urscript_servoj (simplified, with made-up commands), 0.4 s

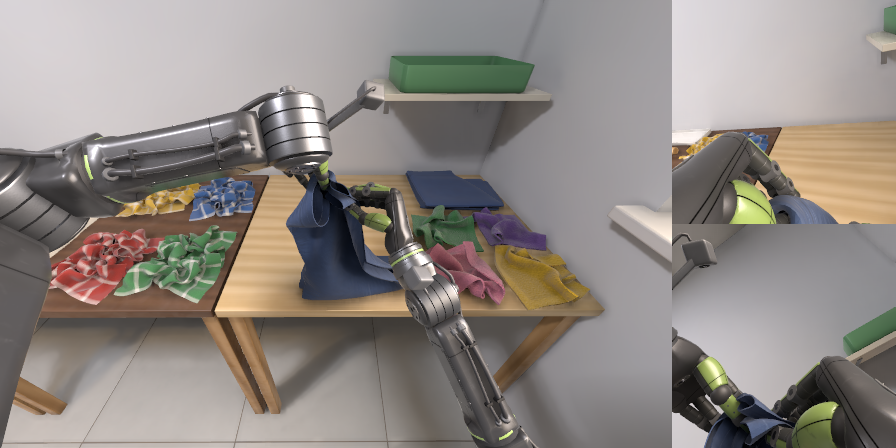R joints 18 10 -22 119 4 -15 71, 515 -23 1065, 53 85 5, 62 -43 66, 1, tips 16 35 126, 23 51 126, 1 50 126, -13 47 122, -27 49 110. L joints 104 23 -81 106 50 -97 113, 544 29 1084, 40 -26 -88, -84 -49 -23, 2, tips 13 -30 123, 21 -47 124, 7 -48 126, -12 -47 122, -28 -89 109. Torso joints 336. Base. Head 0 38. Camera 109 0 1317, 79 0 -62, 0 -100 0
right: servoj([0.3071, 0.1825, -0.3857, 2.0851, 0.0693, -0.2588, 1.2380])
right: rq_move(254)
right: set_thumb([0.016, 0.035, 0.126])
right: set_index([0.023, 0.051, 0.126])
right: set_middle([0.001, 0.050, 0.126])
right: set_ring([-0.013, 0.047, 0.122])
right: set_little([-0.027, 0.049, 0.110])
left: servoj([1.8151, 0.4004, -1.4113, 1.8487, 0.8772, -1.6962, 1.9651])
left: rq_move(249)
left: set_thumb([0.013, -0.030, 0.123])
left: set_index([0.021, -0.047, 0.124])
left: set_middle([0.007, -0.048, 0.126])
left: set_ring([-0.012, -0.047, 0.122])
left: set_little([-0.028, -0.089, 0.109])
set_torso([0.336])
set_base([0.000, 0.000, 0.0000])
set_head([-0.0012, 0.6622])

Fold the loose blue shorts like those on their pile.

right: servoj([0.3383, 0.2674, -0.3950, 2.1653, 0.1329, -0.4281, 1.2630])
right: rq_move(255)
right: set_thumb([0.019, 0.070, 0.110])
right: set_index([0.019, 0.032, 0.117])
right: set_middle([0.004, 0.040, 0.120])
left: servoj([1.7916, 0.4404, -1.3783, 1.8943, 0.9107, -1.6475, 1.9368])
left: rq_move(255)
left: set_thumb([0.018, -0.056, 0.114])
left: set_index([0.019, -0.031, 0.116])
left: set_middle([0.005, -0.038, 0.120])
left: set_little([-0.027, -0.089, 0.110])
